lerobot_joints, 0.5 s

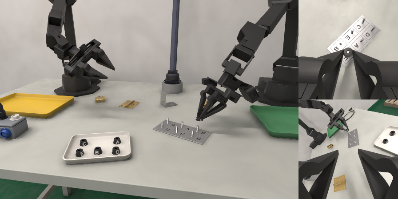R joints 20 2 121 75 56 102, 373 -182 168, 6 88 -48, 81 -32 -49, 40. L joints 40 19 103 27 35 127, 409 112 59, 17 -47 -86, -96 -29 -2, 18. Camera 976 51 304, -93 -16 -34, -17 99 0
{"right_j1.pos": 20.0, "right_j2.pos": 1.6, "right_j3.pos": 120.9, "right_j4.pos": 75.1, "right_j5.pos": 56.3, "right_j6.pos": 102.1, "right_grip.pos": 60, "left_j1.pos": 39.7, "left_j2.pos": 18.9, "left_j3.pos": 102.7, "left_j4.pos": 27.0, "left_j5.pos": 34.9, "left_j6.pos": 127.0, "left_grip.pos": 28}

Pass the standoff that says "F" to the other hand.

{"right_j1.pos": 20.0, "right_j2.pos": 1.6, "right_j3.pos": 120.8, "right_j4.pos": 74.9, "right_j5.pos": 56.2, "right_j6.pos": 102.2, "right_grip.pos": 60, "left_j1.pos": 39.5, "left_j2.pos": 19.4, "left_j3.pos": 103.6, "left_j4.pos": 30.4, "left_j5.pos": 33.4, "left_j6.pos": 123.5, "left_grip.pos": 22}
